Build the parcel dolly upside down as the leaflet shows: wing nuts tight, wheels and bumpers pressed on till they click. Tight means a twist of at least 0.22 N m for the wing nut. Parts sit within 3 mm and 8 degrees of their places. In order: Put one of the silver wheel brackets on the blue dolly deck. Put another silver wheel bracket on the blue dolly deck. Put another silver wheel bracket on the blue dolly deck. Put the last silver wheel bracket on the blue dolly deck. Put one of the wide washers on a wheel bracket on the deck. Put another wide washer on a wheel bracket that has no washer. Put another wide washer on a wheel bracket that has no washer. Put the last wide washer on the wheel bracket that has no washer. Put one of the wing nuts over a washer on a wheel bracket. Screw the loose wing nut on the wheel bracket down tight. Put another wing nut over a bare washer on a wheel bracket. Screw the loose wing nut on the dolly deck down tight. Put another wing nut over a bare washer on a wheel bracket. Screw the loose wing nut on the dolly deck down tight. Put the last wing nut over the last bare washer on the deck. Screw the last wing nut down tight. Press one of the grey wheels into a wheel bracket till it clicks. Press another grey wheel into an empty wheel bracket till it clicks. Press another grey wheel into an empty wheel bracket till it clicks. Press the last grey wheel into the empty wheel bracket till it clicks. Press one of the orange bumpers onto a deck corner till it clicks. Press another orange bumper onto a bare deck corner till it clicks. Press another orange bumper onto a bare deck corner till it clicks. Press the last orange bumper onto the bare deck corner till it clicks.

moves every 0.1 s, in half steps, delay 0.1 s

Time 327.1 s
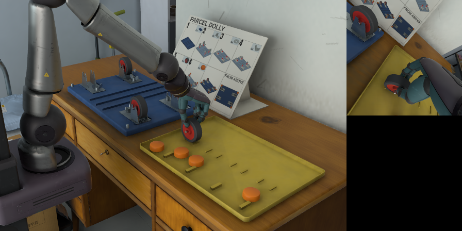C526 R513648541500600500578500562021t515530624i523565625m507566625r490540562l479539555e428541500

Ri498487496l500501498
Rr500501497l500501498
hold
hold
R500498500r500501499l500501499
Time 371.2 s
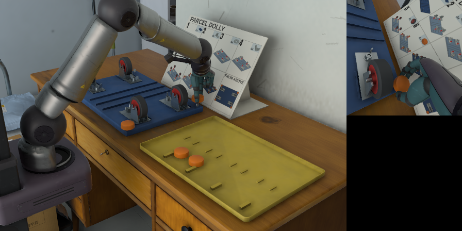C526 R521651595501600502516498599036t514522624i524572625m507572625r490543556l478542551e465557511

R496508499498500498500t504531490
R496514499
R496516499
R498520498
R498522498
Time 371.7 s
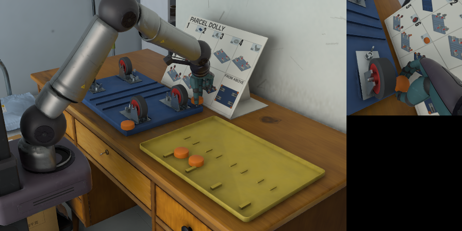C526 R521653595502600501516498599035t514522624i524572625m507572625r490543556l478542551e466558511

R498526498
R498530498
R498530498
R498534498
R498534498t504532489i498484496m499485495
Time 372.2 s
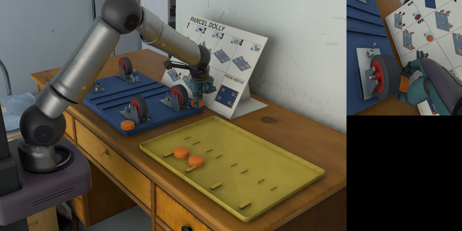C526 R521656596503600502516498599035t514522624i524572625m507572624r490543556l478542551e468559511

Rt504535488i498483496m499484495
R499516496t504537487i497482496m499484495
R499500496t504537486i497482495
R499492496
R499490496m500483495
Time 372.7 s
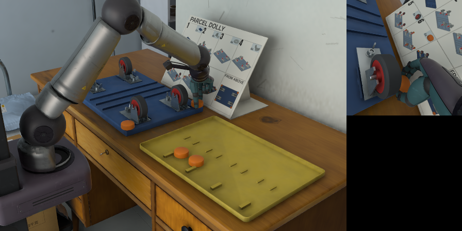C526 R521656596502600502516498599035t514522624i524571625m506572624r490543556l478542551e468559511

R499490496
R498490498t504535487i497482495
Rt504533489i497483496m500484495
Rt504531490i497484496m500485495
Rt504529491i498485496
Rt503527492m500486496
Rt502521495i498489498m500490497
R498490498t501507499i499497499m500496499
R498488498t500499500i500501500m500501500
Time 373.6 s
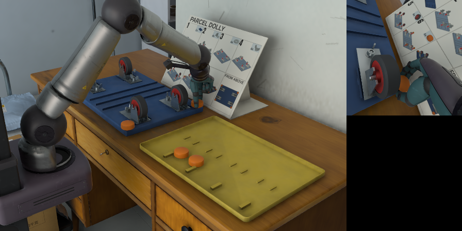C526 R521656596502600501516498599036t514522624i524572625m506573625r490543556l478542551e467559511

Rt500497500i500503500m500503500
Rt500496500i500505500m500504500
Rt500491500i499509500m500509500r500498503l500499501
Rt501493500i499505500m500505500r500499503l501498505
Rt501497500m500502500r500498506l500499504
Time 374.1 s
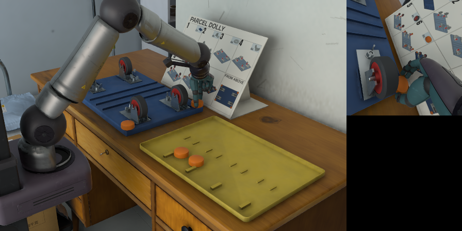C526 R521654595502600501516498599048t514516625i524579626m506579625r490542557l478541551e466558511

Ri500499500m500499500r500499505l500499502
R499496496t500501500r500500504l500500502
R501478490r500500502
R503458480500498500500r500500502
R509444449500494500500l500500502
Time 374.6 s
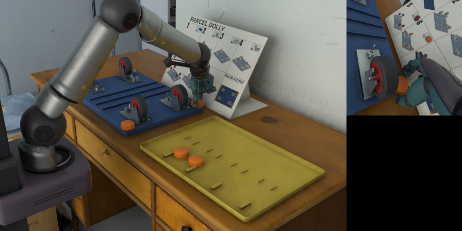C526 R521654595502600501516499599053t515513625i524581626m506581625r490541564l478540557e466558511

R514444415500490502500t500499500i500501500m500501500r500500502
R520456386500488502500e480478439
R520472367500486502500l501500501e485482435
R517486359500484502500e485486435
R509494356500484502500l500499501
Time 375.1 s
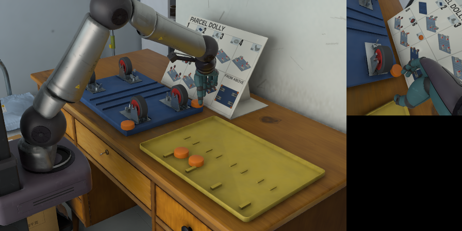C526 R523645579502600501510499599054t515512625i524581626m506582625r490541566l478540559e462554501

R498496354500484502500l500499501
R483498356498484502500
R467498358498482502500
R452500362498482502500
R439502367500482502500
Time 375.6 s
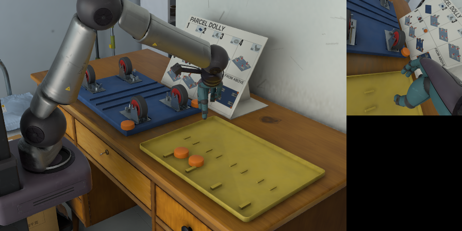C526 R523644551501600501499499600055t515512625i524581626m506582625r490541566l479539560e457551489

R430506374500484502500
R427518381500484502500
R430530392498486502500
R445544416498490502500
R463550445
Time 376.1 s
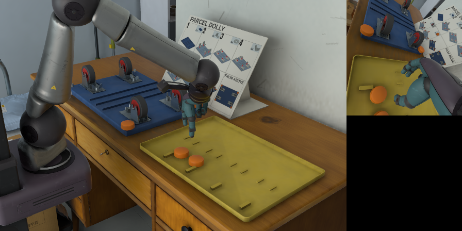C526 R510646526500600501488499599055t515512625i524581626m506582625r490541566l479539560e446547482

R480540471500496500500
R490524486
hold
hold
hold
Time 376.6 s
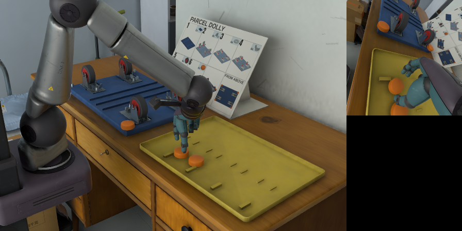C526 R505653519500600501485499599055t515512625i524581626m506582625r490541566l479539560e446547480

hold
R500514500498500500500
R500528502
R498538502
R498538502
R498528500
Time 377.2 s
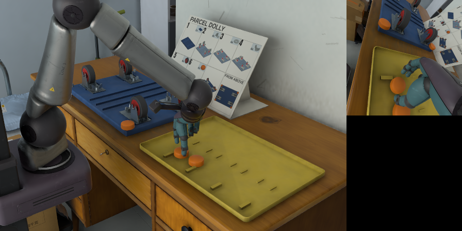C526 R506657519500600500485500599055t515512625i524581626m506582625r490541566l479539560e448548479

hold
hold
hold
hold
Rt500512500i500488500m500488500
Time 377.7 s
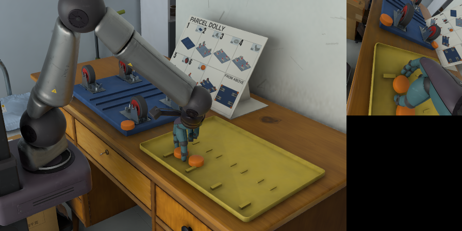C526 R505660519500600500485500599055t515512625i524581626m506582625r490541566l479539560e450549478

hold
Rt500511500i500493500m500493500
Rt501509498i499496499m500497498r500500499l500500499
Rt502524493i499489497m500490496r500500497l501500497
Rt504536487i498482495m499483494
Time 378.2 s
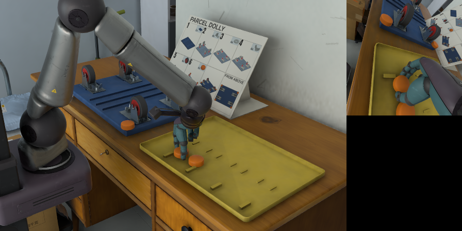C526 R505660519500600500485500599038t515520625i524573626m506573625r490541566l479539559e450549478

Ri498481495m499483494r500500497l501501497
Rt503529491i498482496m499484495r500500497l501500497
Rt502526492i498484496m500486496l500500498
Rm500487496r500500497l500500498
Rt502525493i499485497l500500498
Ri499486496m500488496r500500497l500501498
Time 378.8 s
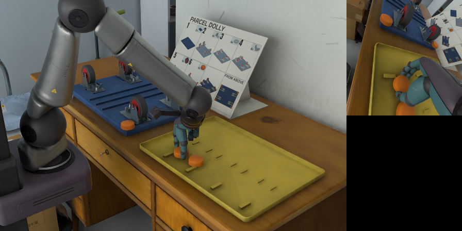C526 R505660519500600500485500599036t515521624i524572625m506572625r491540561l479539554e450549478

Rt502524494i499486497l500501498
R498486500t502523494i498487497m500489497r499501498
R498462500l500501499
R495430503r500501499
R489400509500496500500
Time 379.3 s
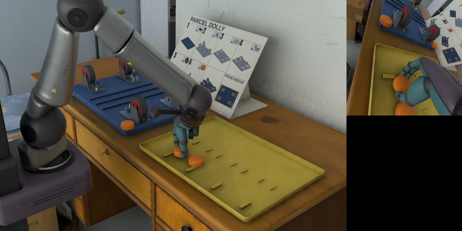C526 R505659519500600500485500599036t515521624i524572625m506572625r490541557l479541552e449549479

R470390524500486500500t502525493i499486497m500488496r500501499l500501499
R443398545500474500500
R416422565500462502500t503529491i498484496m500486495r499501499
R399446577500454502500t503532490i497483496m499485495
R392468584500450502500t503535488i497481495m499483494
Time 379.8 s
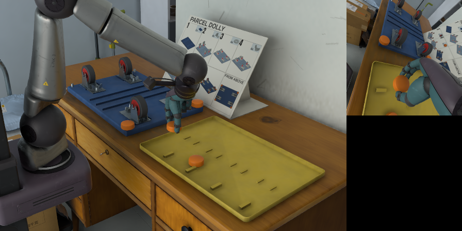C526 R499640525500600500474501596036t515521624i524572625m506572625r490542556l478542551e435543486

R389482586500450502500
R387492588500448502500t503534488m500484494
R387496590500450500500t503530490i499483495m500486495
R387498592502450500500t502523494i499487497m500490497r500501499
R386500594502452500500t502522494
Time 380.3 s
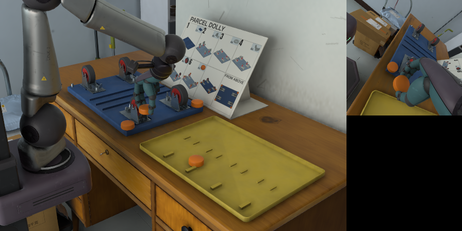C526 R477636542500600499442501582035t515522624i524572625m506571625r490543556l478542551e426541492

R390500598502456502500t502523494
R391500602500460502500t502526492i498486496m500488496
R395500605500464502500t503530491i498484496m500487495
R396498609502468500500t503532490i498483496m500485495
R400498612502474500500t503535488i498481495m500484494e564512519
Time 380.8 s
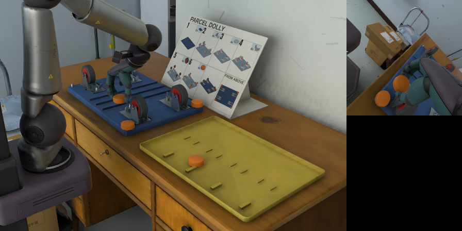C526 R455636562500600498421501561036t515521624i524572625m506571625r490543555l478542550e427541494

R402498614502476500500
R406498616502480500500t503534489i498482495
R407498619502484500500
R411498621502488500500t504532489i498483495m499485495
R413498621502492502500t504531490i498484495m499486495
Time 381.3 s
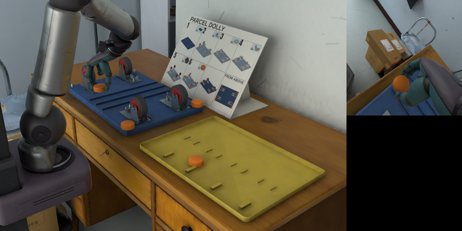C526 R436636585500600499412501547035t514521624i524572625m507571625r490543555l478542550e441544501

R417498624t503530491i497485496m499487496
R419500624502496500500t503529491
R418500626
R420502626t503530491i499484496
R420506626502498500500t503531490m500486495
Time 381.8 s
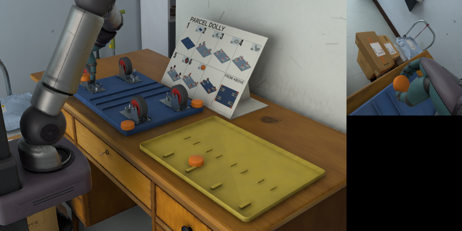C526 R420636610500600498409500542036t515521624i523572625m506571625r490543555l478542550e451552521

R421514624
R428530615
R436554602
R453572576
R474578545t503530491
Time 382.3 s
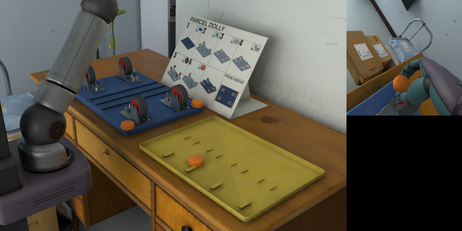C526 R404640635499600498409500541036t515521624i524572625m506571625r490543555l478542550e449563544

R489564519
R497540504
R500518498502498500500t503526493i498486497m500488497
Rt503521495i498489497m500491497
R500500498
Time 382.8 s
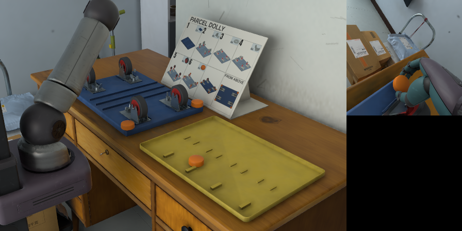C526 R401651640500600499409500541036t515521624i524572625m506572625r490543555l478542550e449570552

R500498498500500500500
Rt502523494i498488497m499490497
R499498496t502527492i498486497m499489496
R497500495502500498500t502528492m500488496
R497504495i498485497
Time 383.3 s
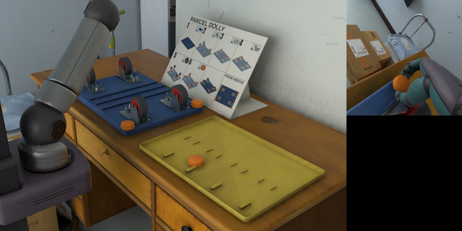C526 R401652640500600499409500541036t516521624i524572625m506571625r490543555l478542550e449570552

R499510496
R498514498
R500520498
R500524498
R501530496
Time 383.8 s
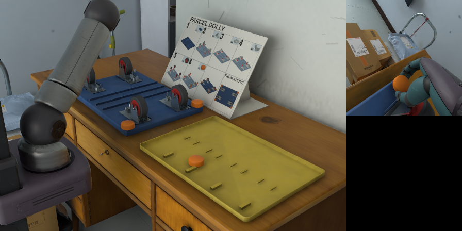C526 R401654640500600500409500541036t516521624i523572626m507571625r490543555l478542550e449570553

R501530496t501527492
R501532496t501529491
R501534496t502532490i498483496m499486496
Rt503536487i498481495m499484494
R501524496t504538487m499483494
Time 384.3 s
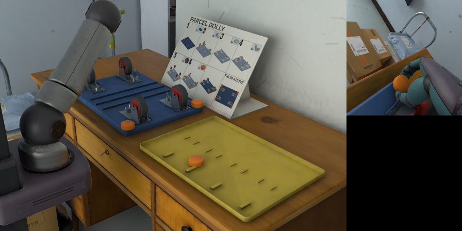C526 R400657640500600501409500541036t515521624i523572625m506571625r490543555l478542550e449572554

R500508498t504538486
R503498496
R503490496
R501490496t504537487
R500490498t503535488m500484494
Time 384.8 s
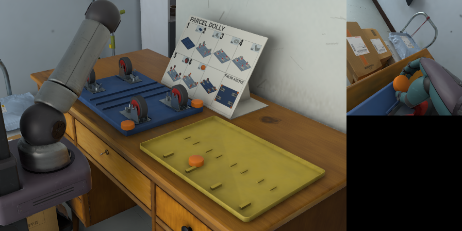C526 R400656640500600500409500541035t515521624i523572625m506571625r490543555l478542550e449571553

Rt503531490i499483496m500486495
Rt502524494i499487497m500489497
Rt502525493m500488496
Rt502527493i498486497
hold
Rt501514497i499493498m500493498
R500490498t500500499i500499500m500499500
Rt500498500i500502500m500502500
Rt500496500i500504500m500504500
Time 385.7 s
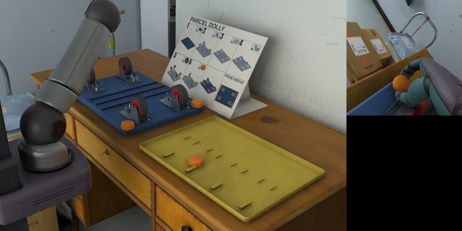C526 R401656640500600500409500541038t516520624i524573626m506572626r490543555l478542550e449571553

Rt500491500i500509500m500509500r500499502l500499501
Rt500493500r501496503l501498505
Rt500497500i500503500m500504500r500499505l500499504
Rr500499504l501498504
Rt500501500r500500506l501499504
